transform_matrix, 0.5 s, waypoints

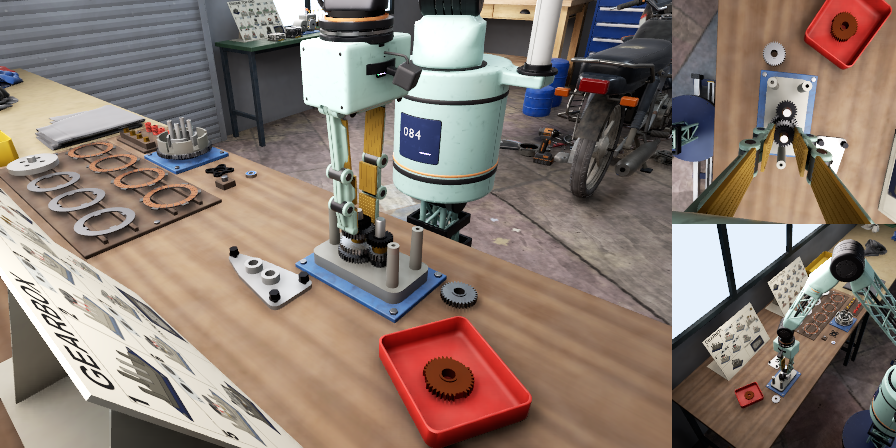R 643 243 924, 0 0 -100, 100 -3 0, 33. Base. Camera 1080 636 1245, -61 -61 -50, -69 72 -3
matrix: 0.026 1.000 0.003 0.643 1.000 -0.026 0.003 0.243 0.003 0.003 -1.000 0.924; gripper: 0.033
base: 0.000 0.000 0.000

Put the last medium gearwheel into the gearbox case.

matrix: 0.026 1.000 0.002 0.643 1.000 -0.026 0.002 0.243 0.002 0.002 -1.000 0.931; gripper: 0.047
